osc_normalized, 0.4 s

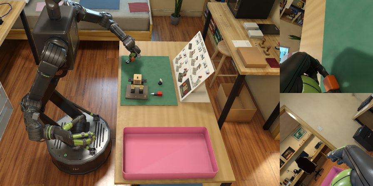R 218 -539 1098, 87 49 4, 49 -87 10, 96, tips 15 -12 123, 21 106 124, 4 106 125, -13 107 122, -28 104 102. L 429 270 834, -31 21 -93, -75 -65 11, 13, tips 14 -30 124, 15 -71 125, 6 -44 68, -9 -40 59, -21 -40 54. Base. Camera 383 -1183 1963, 6 69 -72, 100 -4 4

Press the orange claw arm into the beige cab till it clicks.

[0.000, 0.000, 0.000, 0.000, 0.000, 0.000, -1.00, 0.000, 0.000, 0.000, 0.000, 0.000, 0.000, 0.000, 0.000, 0.000, 0.000, 0.000, 0.000, 0.000, 0.000, 0.000, 0.002, -0.001, 0.134, 0.001, -0.012, -0.043, 0.99, -0.004, 0.050, 0.024, -0.003, -0.051, 0.019, 0.000, 0.000, -0.018, -0.006, -0.007, -0.011, -0.003, -0.011, -0.017, 0.000, 0.000, 0.000]
